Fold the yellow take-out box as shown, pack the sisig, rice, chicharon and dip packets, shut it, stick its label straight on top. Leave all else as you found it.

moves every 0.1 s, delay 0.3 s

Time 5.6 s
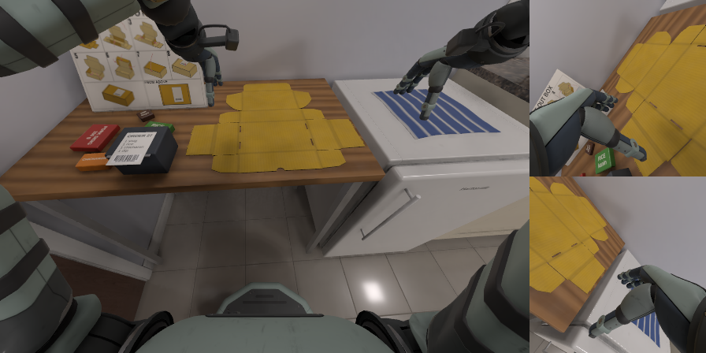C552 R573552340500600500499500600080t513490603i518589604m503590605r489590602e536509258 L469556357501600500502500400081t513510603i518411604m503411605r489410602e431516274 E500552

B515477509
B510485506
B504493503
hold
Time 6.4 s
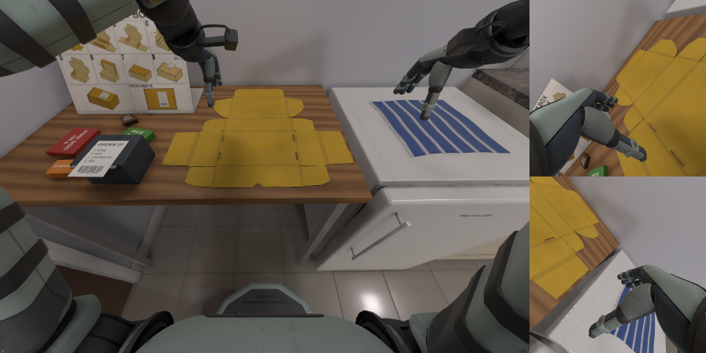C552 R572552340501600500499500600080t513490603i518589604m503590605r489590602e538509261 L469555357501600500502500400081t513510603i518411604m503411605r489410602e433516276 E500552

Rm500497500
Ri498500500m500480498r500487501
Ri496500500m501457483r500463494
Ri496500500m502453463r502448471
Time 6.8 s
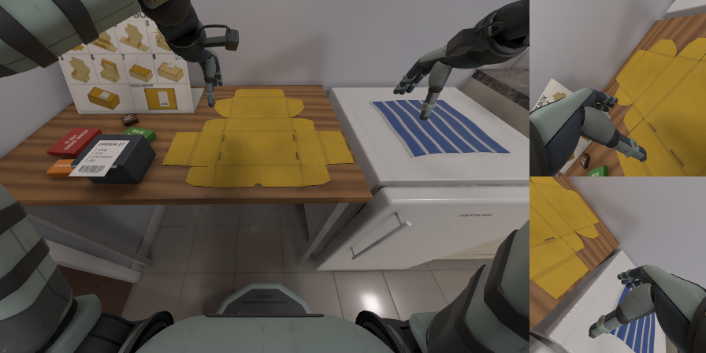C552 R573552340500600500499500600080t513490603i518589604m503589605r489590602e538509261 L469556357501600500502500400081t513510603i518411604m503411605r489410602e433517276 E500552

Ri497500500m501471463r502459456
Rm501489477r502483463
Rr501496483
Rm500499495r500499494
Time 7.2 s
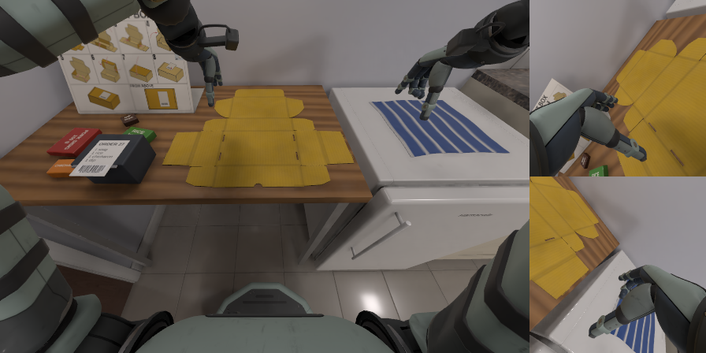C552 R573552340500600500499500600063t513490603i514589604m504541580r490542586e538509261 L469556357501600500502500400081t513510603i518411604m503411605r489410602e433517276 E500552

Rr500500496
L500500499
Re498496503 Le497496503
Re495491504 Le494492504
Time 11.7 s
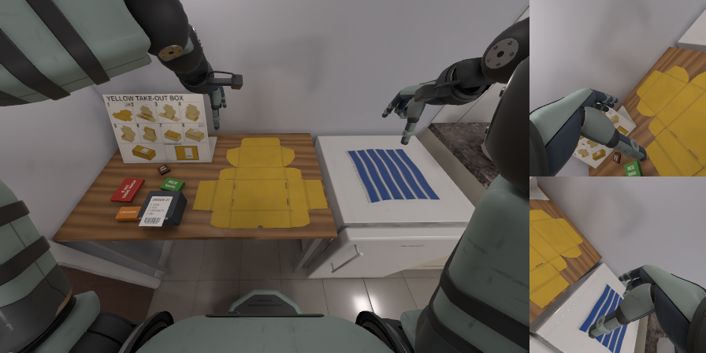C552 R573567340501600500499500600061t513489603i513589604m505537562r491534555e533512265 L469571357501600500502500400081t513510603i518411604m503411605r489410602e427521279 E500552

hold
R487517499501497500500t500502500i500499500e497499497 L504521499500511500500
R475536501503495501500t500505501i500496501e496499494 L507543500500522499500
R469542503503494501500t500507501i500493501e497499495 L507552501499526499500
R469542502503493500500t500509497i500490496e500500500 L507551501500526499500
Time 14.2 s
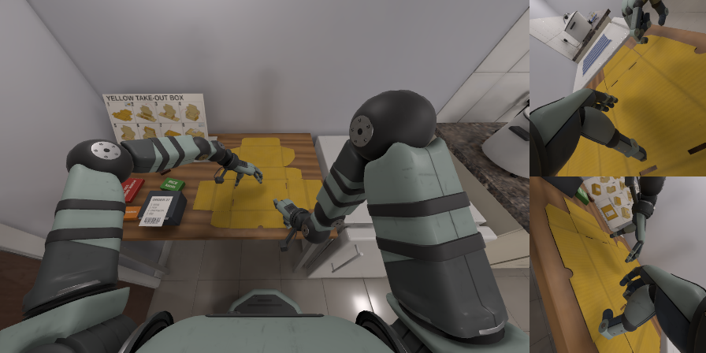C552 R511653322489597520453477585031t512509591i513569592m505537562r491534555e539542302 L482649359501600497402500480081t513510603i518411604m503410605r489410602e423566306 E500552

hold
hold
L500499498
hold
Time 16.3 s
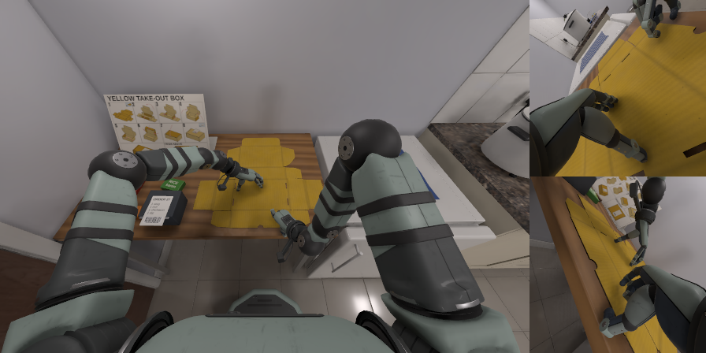C552 R510663321489597521452476585030t512511591i513569592m505537562r491534555e542556309 L483660361503600499402503480081t513511603i518411604m504411604r489410602e425574309 E500552

R499504504498500499500
R499503508496500498500e512495500
R500503510497500499500e509498500 Lm499497501
R501503510e505500501
R501503511500500500500
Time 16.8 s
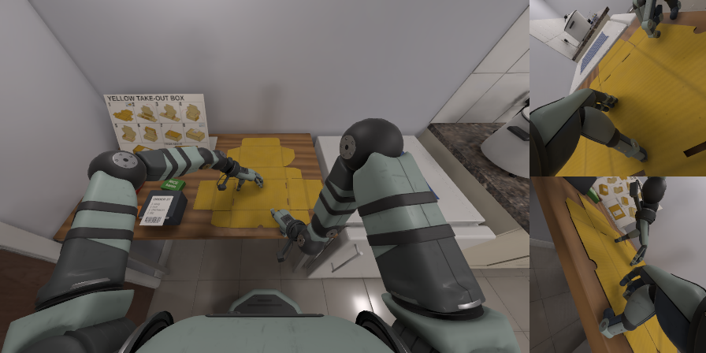C552 R510663322490598519452479585032t513508591i513569592m505537562r491534555e545554309 L483660362504600499402504480081t513511603i518411604m504411605r489410602e425574310 E500552

R501503510t499500500
R500502506503500502500t498501500 Lm499497501
R501500504506500503500t498502500
R501499504507500504500t497504500 Lt499498501m498497501
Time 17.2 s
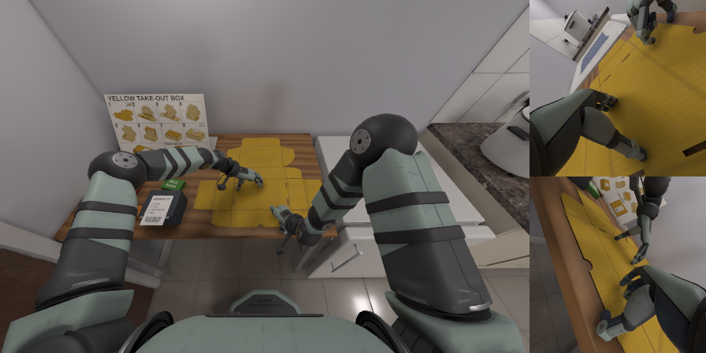C552 R510663325491598516452482586035t515506591i513569592m505537562r491534555e546553309 L483660362504600499402504480081t513511603i518411604m504411605r489410602e425574310 E500552

R500498504507500504500t497504499
R500496503508500504500t496505499
R499495502508500504500e489522504 Lm500499501
R499493502508500504500t497504499e486529504
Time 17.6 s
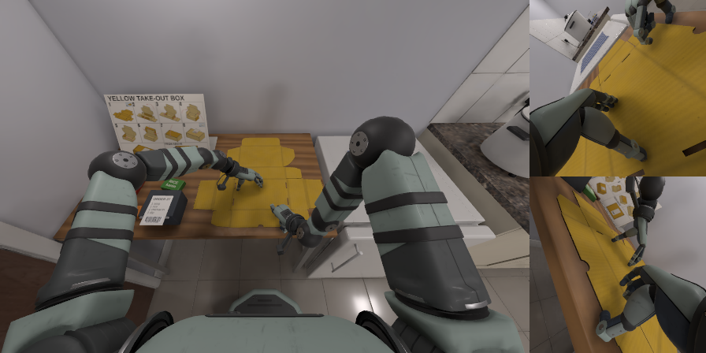C552 R510662326488597521453475584035t515505592i513569592m505537562r491534555e546555310 L482659362504600499402504480081t513511603i518411604m503410605r489410602e425574310 E500552

R501492504507500503500t498504499e487521504 Lm501500501
R502491506e495504500 Lm502500501
R500490506501500501500
R499490504499500500500t501499500 Lt499500500m503501501
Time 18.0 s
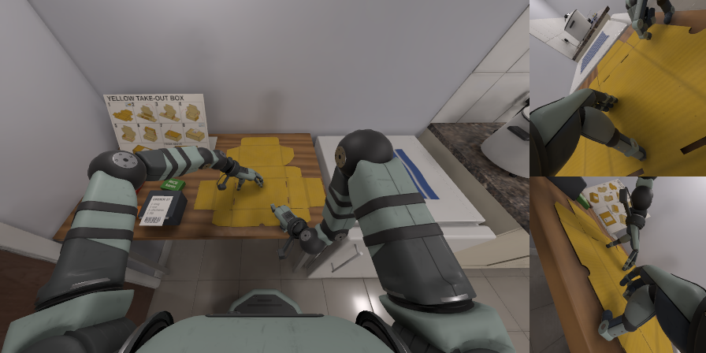C552 R509660325482593532454463581033t512508591i513569592m505537562r491534555e540566312 L482659362504600499402503480081t512510603i518411604m501408605r489410602e425574309 E500552

R500488505498500499500 Lt499500500m503502501
R501486507497500499500
R502485511497500499500t501499500 Lm504503501
R502485515497500498500 Lm504503501
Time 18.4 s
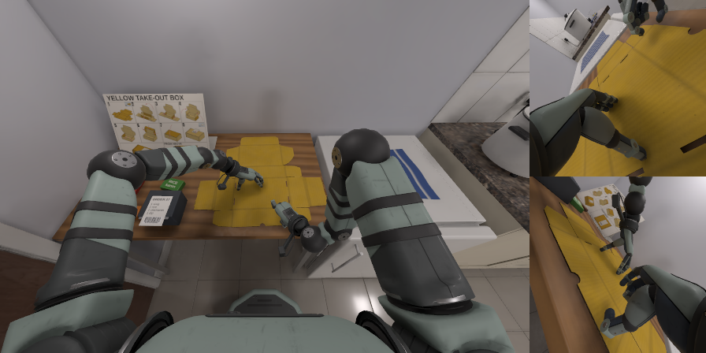C552 R509655328482593533454462581030t511510591i513569592m505537562r491534555e543556309 L483659362504600499402503480081t513510603i518411604m502408605r489410602e425574309 E500552

R501487520497500498500
R500491524497500498500 Lt499500500m504504501
R501496526496500498500
R501501527496500498500 Lm505505502
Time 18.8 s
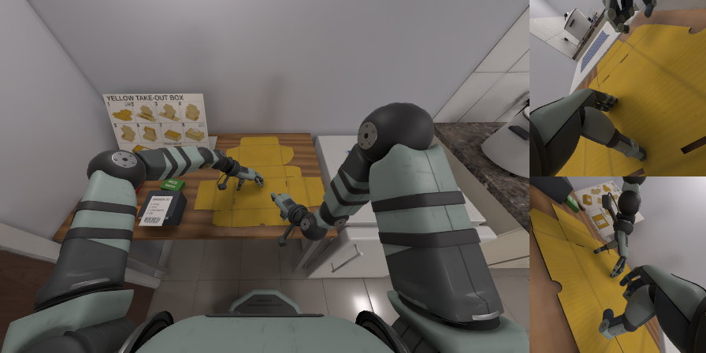C552 R509649332483594530454466582031t512509591i513569592m505537562r491534555e546546305 L483659362503600499402503479081t513510603i518411604m502408605r489410602e425574309 E500552

R500504526496500498500
R499507523497500498500
R500508519497500498500 Lt499500500m505505502
R500508515 Lm505506502
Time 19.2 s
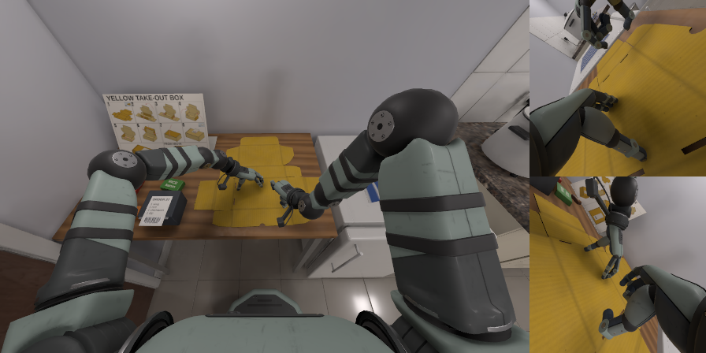C552 R509647343486596525453472584031t512509591i513569592m505537562r491534555e546541302 L483659362503600499402503479081t513511603i518411604m502409604r489410602e425574309 E500552

R500506510499500499500
hold
L498511494m502506503
Lm502507503
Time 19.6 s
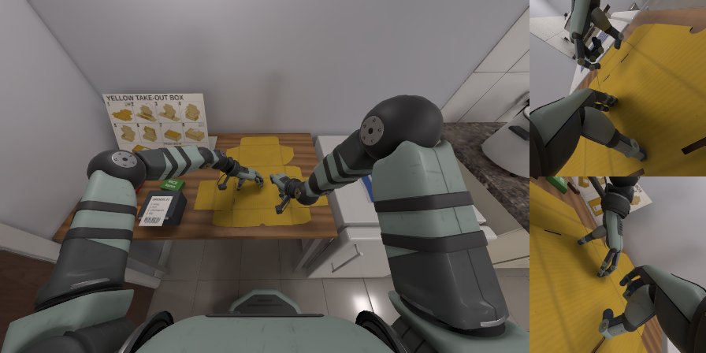C552 R509651352489597520452477585031t512509591i513569592m505537562r491534555e544545304 L483659361503600499402503479081t513511603i518411604m504409604r489410602e425574309 E500552

Lm501507503
R501498492
R502495476 Lt500499500
R503495462500499500500 Lm501507502
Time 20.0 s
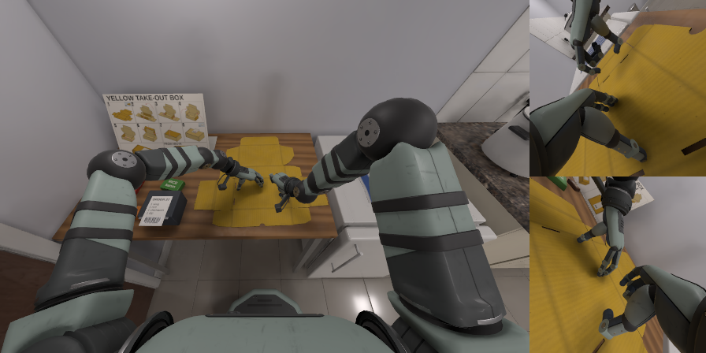C552 R509651353489597520452477585031t512509591i513569592m505537562r491534555e544545304 L483659361504600499402503480081t512511603i518411604m505409605r489410602e425574309 E500552

R503501453501498501500 Lm500507502
R504506450 Lm500508502
R504507450 Lt500498501
R503505461500499500500 Lt501497501
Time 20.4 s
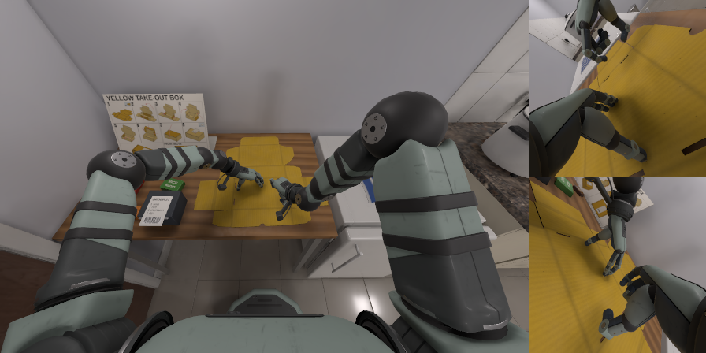C552 R509650343489597520452477585031t512509591i513569592m505537562r491534555e544541302 L483659361504600499402504480081t512511603i518411604m505409605r489410602e424574309 E500552

R501503482 Lt501496501
R501501496
Lt501496501
Lm500509502
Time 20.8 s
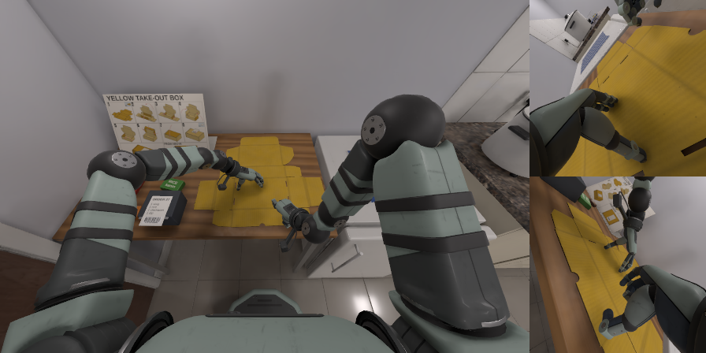C552 R511652322488597521450476583031t512509591i513569592m505537562r491534555e546544305 L483659361504600499402504480081t512511603i518411604m504409605r489410602e425574309 E500552

Lt501495502
Lt502494502
hold
R500506501
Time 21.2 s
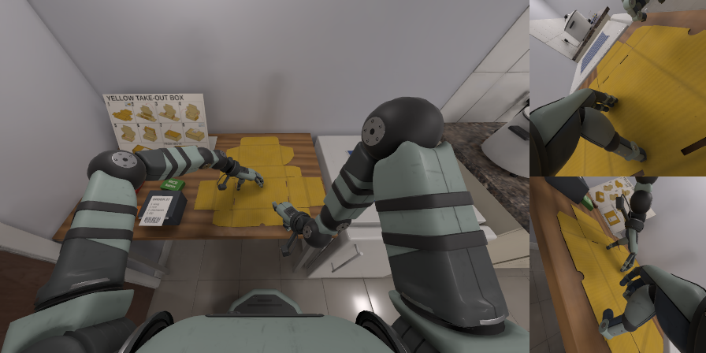C552 R511652322488597521450476583031t512509591i513569592m505537562r491534555e546544305 L483659361504600499402504480081t512511603i518411604m504409605r489410602e425574309 E500552

R501513501
R501518501 Lt502494502m500510502
R501519501
R501516501
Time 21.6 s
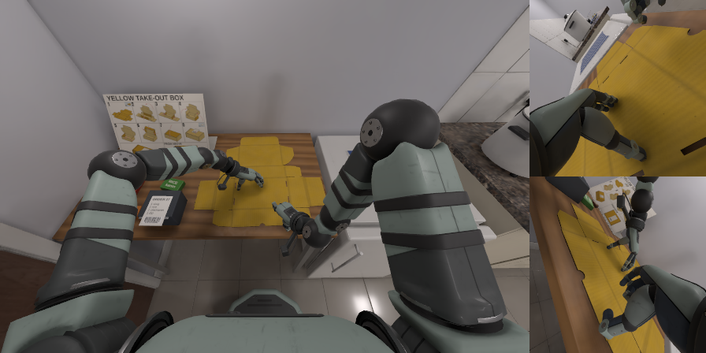C552 R511655322488597521450476583031t512509591i513569592m505537562r491534555e546548306 L483659361504600499402503480081t512510603i518411604m504409605r489410602e425574309 E500552

R501511500 Lt502493501
R500507500 Lm500510502
R500506500
hold
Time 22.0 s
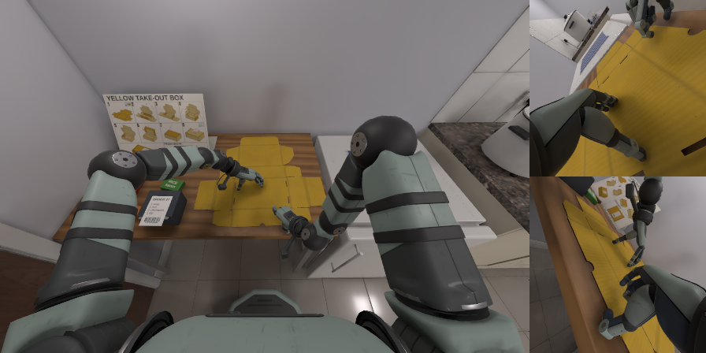C552 R511662323488597521450476583031t512509591i513569592m505537562r491534555e546555309 L483659361504600499402503481081t512510603i518411604m504410605r489410602e425574309 E500552

R500505500 Lm500511502
Lt503495501
Rt501498501 Lt502497500
R500504501 Lt502498500m501512502
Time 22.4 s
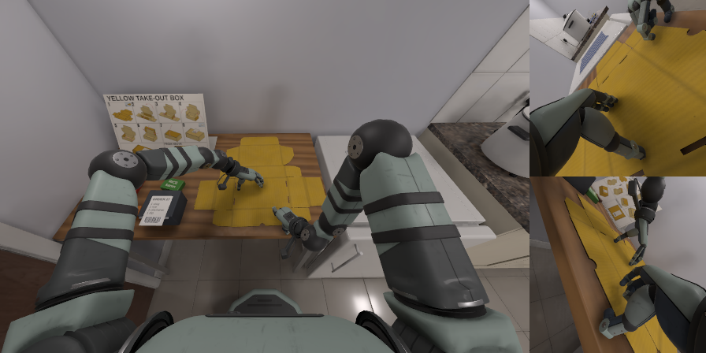C552 R512662323488597521450476583030t512510591i513569592m505537562r491534555e546556310 L483659362503600499402503481081t512509603i518411604m503409605r489410602e425574309 E500552

hold
Rt501497501 Lm501512502
Lt502496501
Lm500512502
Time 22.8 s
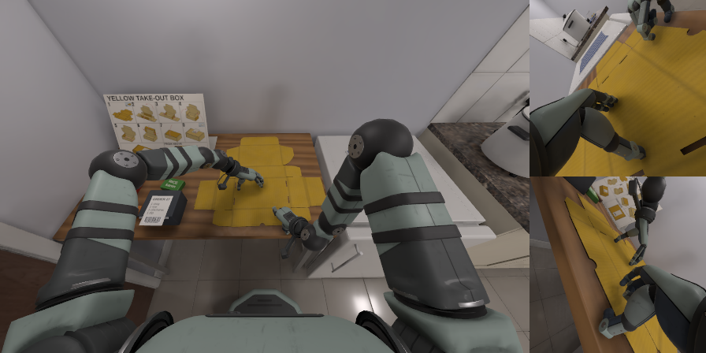C552 R512662323488597520450476584030t513510591i513569592m505537562r491534555e546556310 L483659362503600499402503481081t513509603i518411604m503409605r489410602e425574309 E500552

R499505502500499500500
R498505506497499498500t500497500
R499504510497500498500t500497500e502495499 Lm501512502
R499504512499501499500
R500504511 Lt503496501
R500504511 Lm501513502
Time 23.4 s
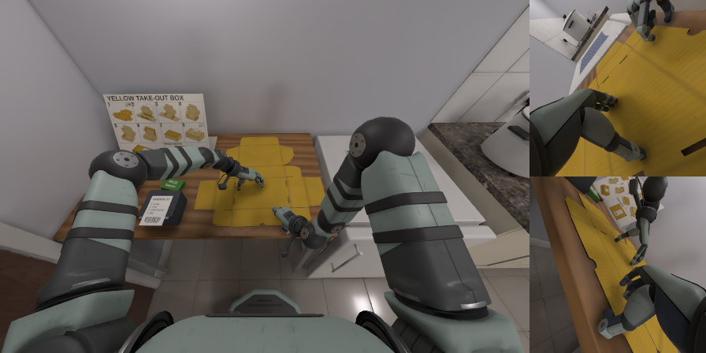C552 R511662324490598517449480584032t514508591i513569592m505537562r491534555e546553309 L483659362503600499402503481081t513510603i518411604m503410605r489410602e425574310 E500552

R500503509502499501500t498500500
R500502507505499503500t497502500
R500501506507500504500t496504500
R500500505508500504500t495505500 Lm501513503
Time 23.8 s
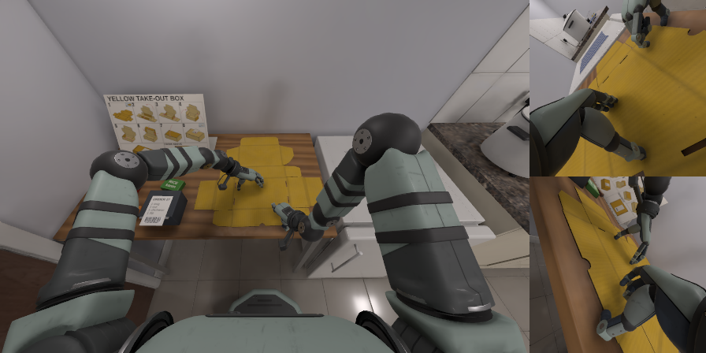C552 R511663327491598516450482585035t515506591i513569592m505537562r491534555e547553309 L483660362503600499402503480081t513509603i518411604m503410605r489410602e425574310 E500552

R499498505509500504500
R498495505511500506500t495505499 Lm502512503
R499492505511500506500t496506499e504531508
R501490506t496506498e506513503 Lt501497501m503510502
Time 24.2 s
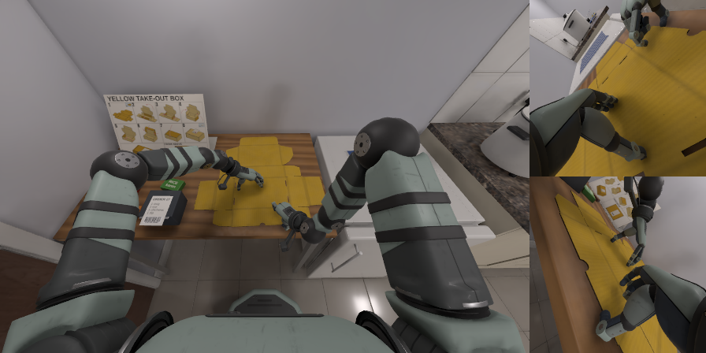C552 R511662328486596523450473582034t514506592i513569592m505537562r491534555e549558311 L483659362503600499402503480081t514509603i518411604m502411605r489410602e425574310 E500552

R500490507t497507498
R498489507500500500500 Lt500497501
R497486509499500500500t498506498 Lm504508502
R497484512499500499500t499506497
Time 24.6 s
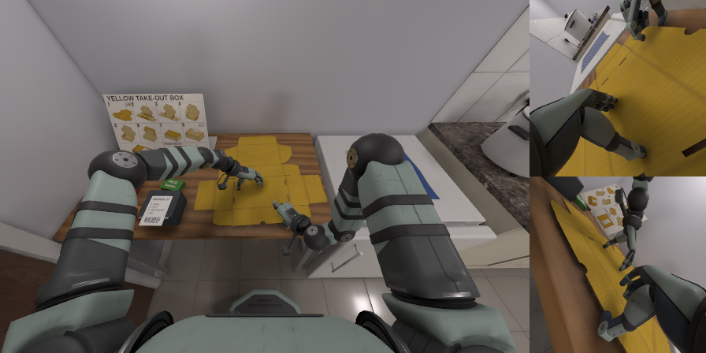C552 R511659328481593532452462579034t512507592i513569592m505537562r491534555e550565312 L483659362504600500402503480081t514509603i518411604m502413606r489410602e424574309 E500552

R498484514498500499500t499506497 Lm505506502
R498484518498500499500 Lt501497500
R497485523498500498500t499505498 Lm505505502
R497489529498500498500 Lt501498500
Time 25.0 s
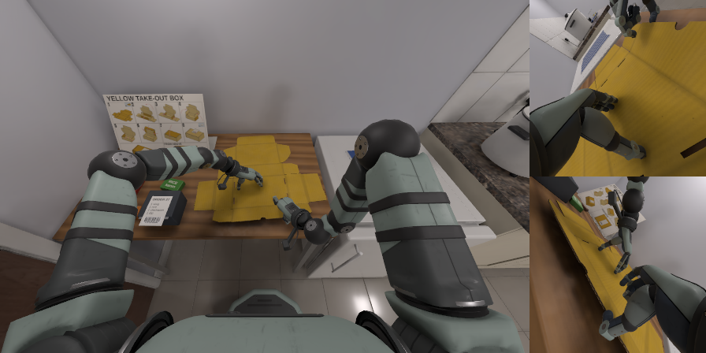C552 R511653331482594530452465580032t511509591i513569592m505537562r491534555e549551308 L482659362504600500402503479081t513508603i518411604m502413606r489410602e424574309 E500552

R497494532497501498500 Lt501499500m504504501
R498501532497501498500t500502499 Lm504503501
R499504530497500498500t500500499
R500505526497500498500t500499500 Lt501499500m502502501
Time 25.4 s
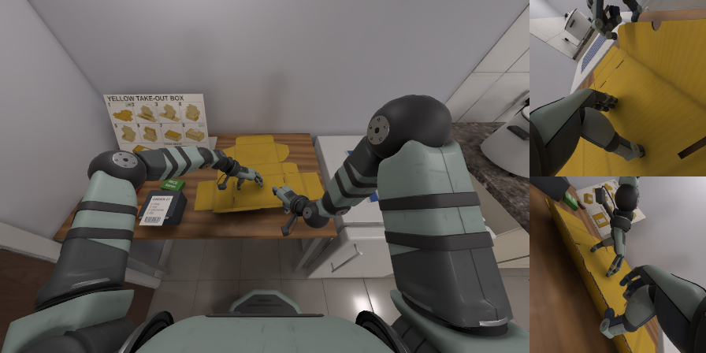C552 R511648340484595526451469582028t512512590i513569592m505537562r491534555e546542304 L482659363504600500402503479081t512507603i518411604m504414606r489410602e425574310 E500552

R500506523497500498500t499498500 Lm502501501
R500508519t499498500 L498512494497501503500m502500501
R501508514499500499500t499498500 Lm502500501
R502505507499500499500t499498500 Lm501500501
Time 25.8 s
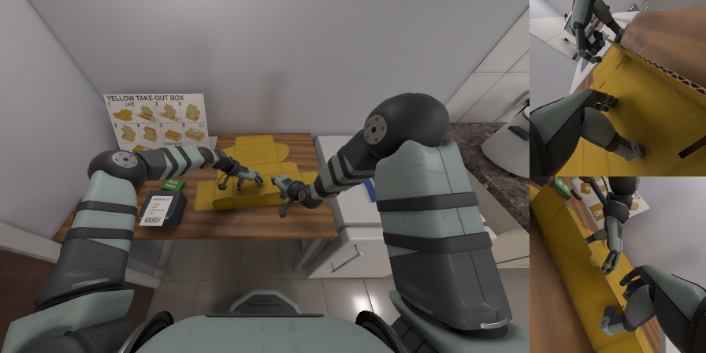C552 R510649351487597521450475583028t513512590i513569592m505537562r491534555e545544304 L483659362503600499402503480081t513507603i518411604m505413605r489410602e425574309 E500552

hold
Rt498498500 Lm501499501
R501501501
Lm501498502
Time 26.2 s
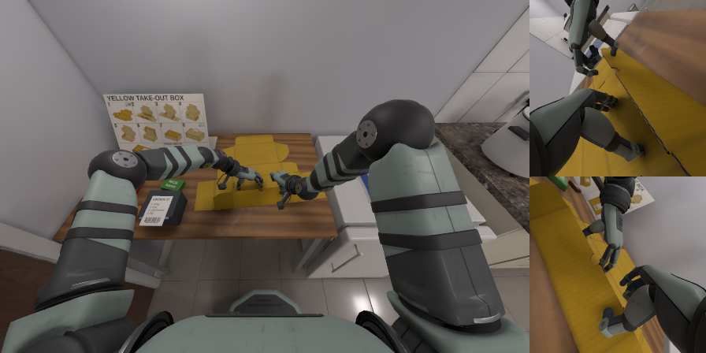C552 R510652355489597519450478584030t513510591i513569592m505537562r491534555e544546305 L483659362503600499402503480081t513506603i518411604m505413605r489410602e425574309 E500552

hold
Lm501497501
Rt499500500 Lm501497501
hold
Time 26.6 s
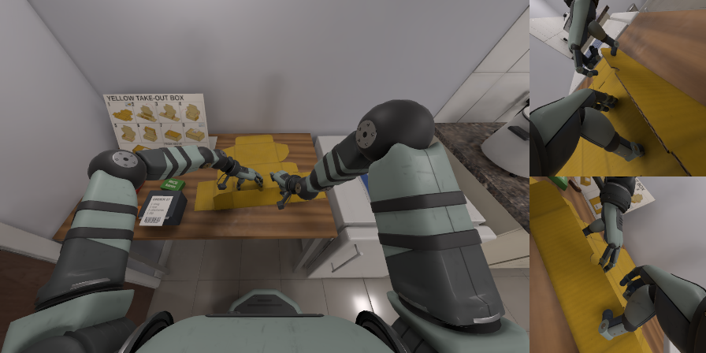C552 R510652355489597519450478584032t512508591i513569592m505537562r491534555e544546305 L483659362503600499402503480081t513506603i518411604m504412605r489410602e425574309 E500552

hold
Rt499501500 Lm500496501
hold
Lm500496500
Rt500501500 Lm500495500
Lt502501500
Rt500501500
Lm501495500
hold
Rt500501500 Lm501494500
hold
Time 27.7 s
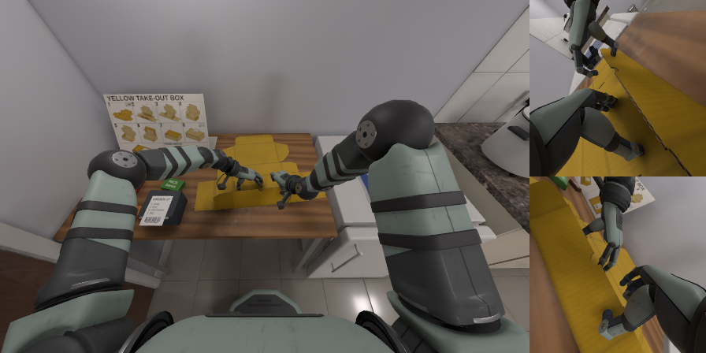C552 R510652355489598519450478584032t513509591i513569592m505537562r491534555e544546305 L482659362503600499402503480081t513506603i518411604m503411606r489410602e425574309 E500552

hold
Rt500501500 Lm501494499
hold
Lt502501500m501494499
Lm500496500
R500501502
R498502510500496500500
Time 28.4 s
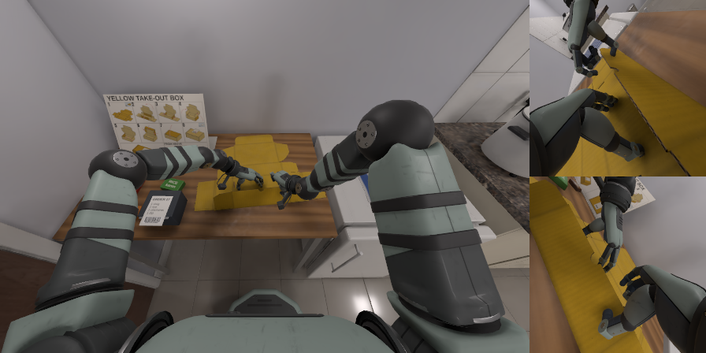C552 R510652355489598519450478584031t513509591i513569592m505537562r491534555e544546305 L482659362502600498402502480081t513506603i518411604m504409605r489410602e425574309 E500552

R496501514500492500500 Lt503500500m500497501
R498494502501494501500
R502489485503498502500t498501499 Lm500498501
R504489475504500503500 Lm500498501
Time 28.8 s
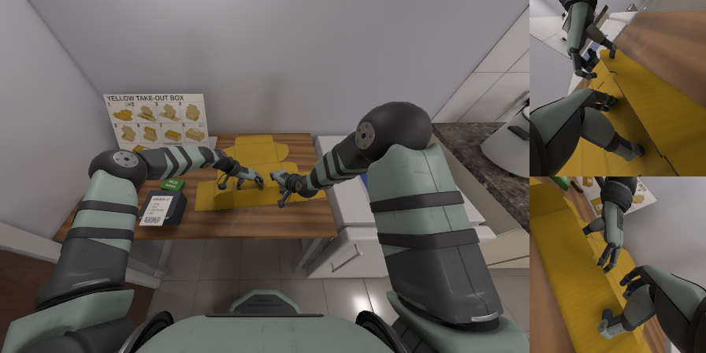C552 R509652358488598518445478581032t514509591i513569592m505537562r491534555e545547306 L482659362502600498402502480081t513506603i518411604m503409605r489410602e425574309 E500552

R504494472504500503500
R504501473504500503500 Lm500499501
R504503474503499503500t499499501i500502501
R507490475500498500500t501498502i500502502
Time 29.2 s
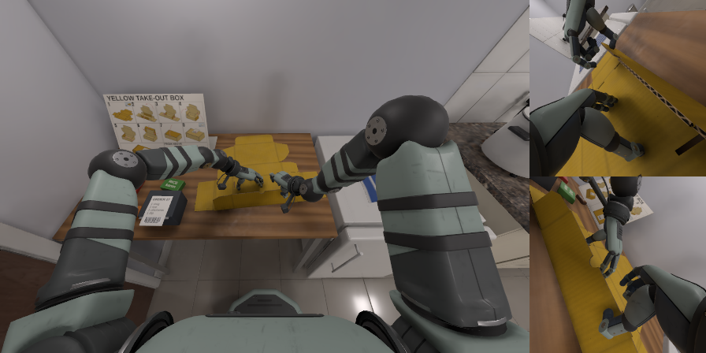C552 R510648351485596522445473579031t512509591i513569592m505537562r491534555e547544304 L482659362502600499402502480081t513506603i518411604m504409605r489410602e425573309 E500552

R513477477496495497500 L500512495m500500501
R525481477495489495500t501495505i500504505e526476484 L500512493498501502500
R536491476495483495500t500497504i500501502 L500512492498503502500
R541496476495481496500t500496504i500504504 L501512491498504502500m501500501
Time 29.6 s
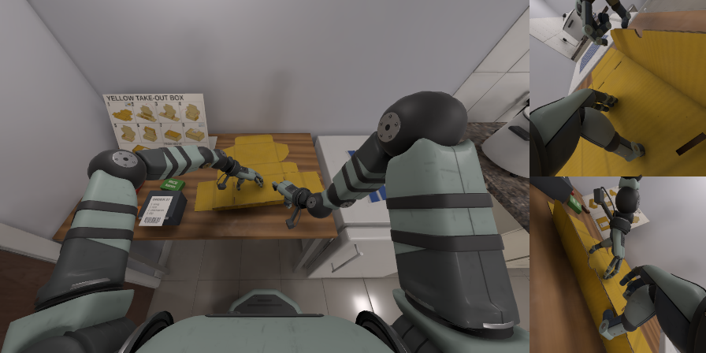C552 R512645339483596524443471577033t512508592i513571593m505537562r491534555e550542303 L482659361503600498402502480081t514506603i518411604m504409605r489410602e425573309 E500552

R542498476496480497500i500502502 L501512490497504502500
R539498478496480496500t500495505i500505506 L501512488497505502500m503500501
R534500481497479496500t500493507i500505507 L501512488497505502500m503501501
R525503490498477497500t500492506i500508506 L500512488497505502500m504502501
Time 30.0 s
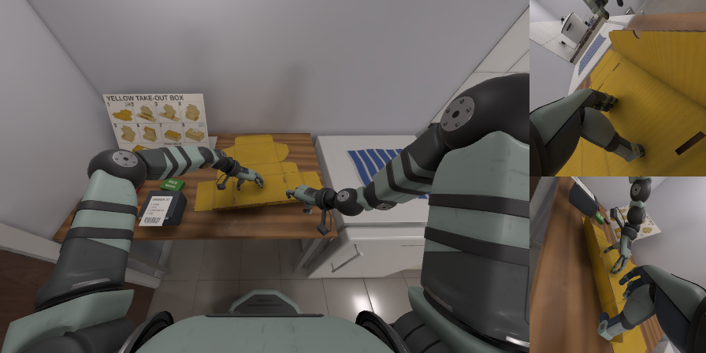C552 R530641327486598512422481559040t513503597i512576598m505537562r491534555e569534296 L483659360503600499401502485081t512507603i518411604m501409605r489410602e425573309 E500552

R518506498498475497500t501491502i501507502 L500511488498504502500t506499501m504503501
R514508502499474497500t500493500i500506499 Lm505504502
R512507502499476498500i500503499 Lm505504502
R507504501499486499500 L497511493497501502500m505505501
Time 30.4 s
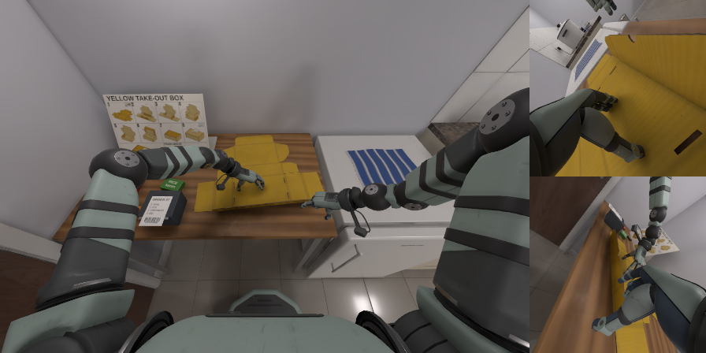C552 R541642323488599505407487534053t513495604i512585605m505537562r491534555e574534294 L483659359502600499401502490081t513507602i518411604m500407605r489410602e426573309 E500552

R502501500500495499500
Lm504506502
L497511493t503498500m504506502
Lm504507502
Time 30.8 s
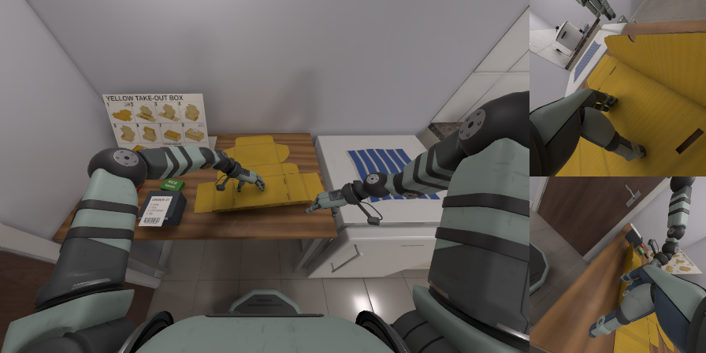C552 R545644323489599501401489507060t513490603i513588604m505537562r491534555e574539297 L483659358502600498400502491081t514508603i518411604m503408605r489410602e425572309 E500552

hold
R498500499 Lt503499500m503508502
Lt503499500m502508502
Lm501509503
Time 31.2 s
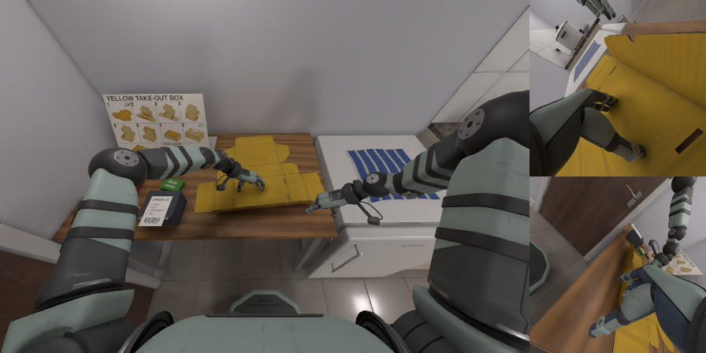C552 R545644323490599501401490507060t513490603i513589604m505537562r491534555e574538297 L483659358502600498400502491081t513508603i518411604m504408604r489410602e426572309 E500552

hold
Lm500509503
hold
Lm500509502
Lm500510502
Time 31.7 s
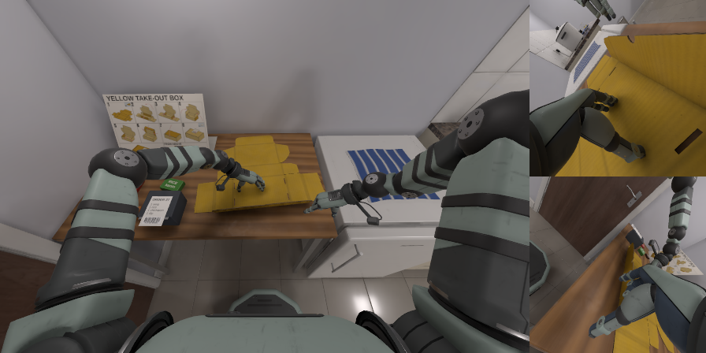C552 R545644323490599501401490507060t513490603i513589604m505537562r491534555e574538297 L484659358503600498400502491081t513508602i518411604m505409605r489410602e425573309 E500552

hold
Lm500510502
hold
Lm500510502
hold
hold
Lm500510502
Lt502498500
hold
Lm500511502
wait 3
Lm500511503
hold
hold
R499500500
hold
hold
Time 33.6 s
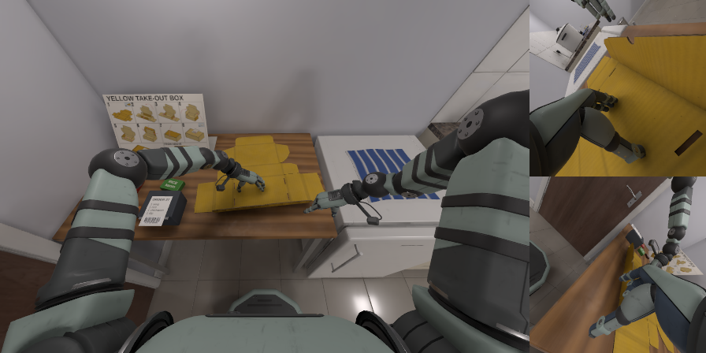C552 R545644323490599501401490507060t513490603i513589604m505537562r491534555e574538297 L484659358503600498400503492081t514508602i518411604m503410605r489410602e425573309 E500552

Lt501499501m500511502
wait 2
Lm500511502
Lt501498500
hold
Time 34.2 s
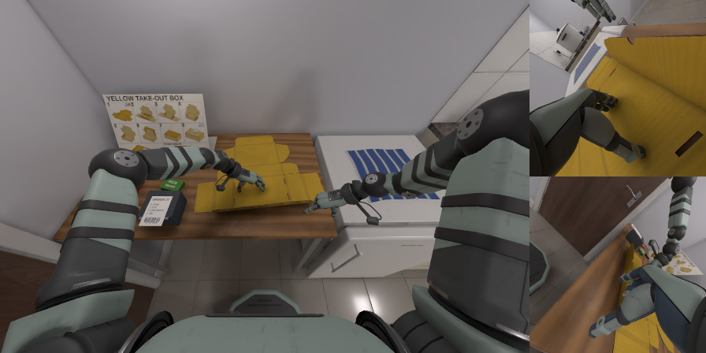C552 R545644323490599501401490507060t513490603i513589604m505537562r491534555e573538297 L484659358503600498400503492081t513508602i518411604m503410605r489410602e425573309 E500552

hold
hold
hold
hold
Lm500510502
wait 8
Lm501511502
L496512496498500503500
L496512495498502503500
L496512493498503503500
L496512492498503503500m501510502
L496512492498504503500t500498500m502510502
L496512491498505503500m503510502
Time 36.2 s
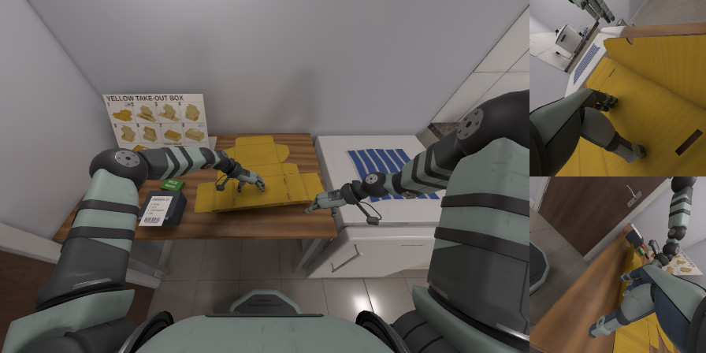C552 R545644323490599501401490507060t513490603i513589604m505537562r491534555e573538297 L484659357503600499400503494081t514508602i518411604m502411605r489410602e426573309 E500552

L497512490497505503500t499498500
L497512490497505503500
L497512491498505503500m504508502
hold
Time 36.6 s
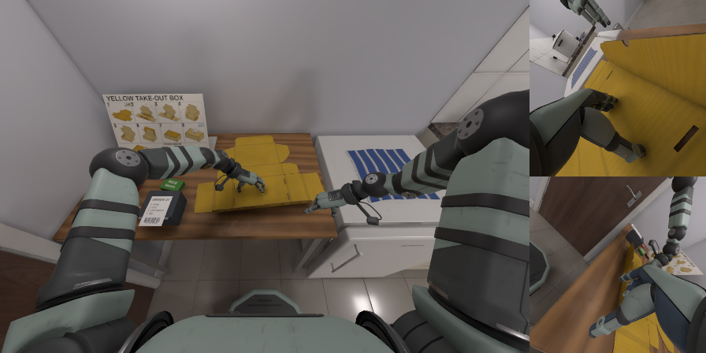C552 R545644323490599501401490507060t513490603i513589604m505537562r491534555e573538297 L484659356503600499400503500081t514507602i518411604m501412605r489410602e426572309 E500552

Lm505506502
hold
Lm505504503
hold
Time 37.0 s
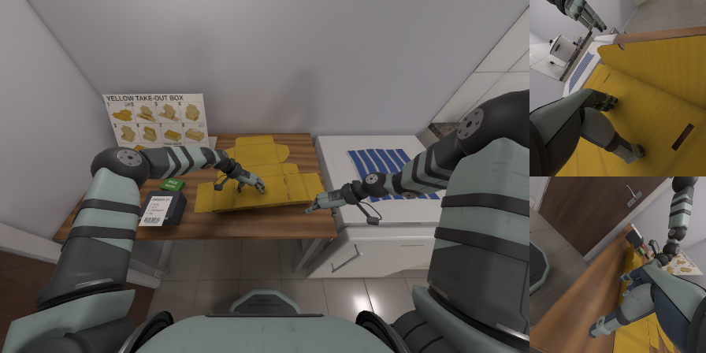C552 R545644323490599501401490507060t513490603i513589604m505537562r491534555e573538297 L484659356503600499400503503081t513507602i518411604m502414605r489410602e427572309 E500552

Lm503503503
L498512493m503502502
L498512493497501504500
Lt501500501m503501502
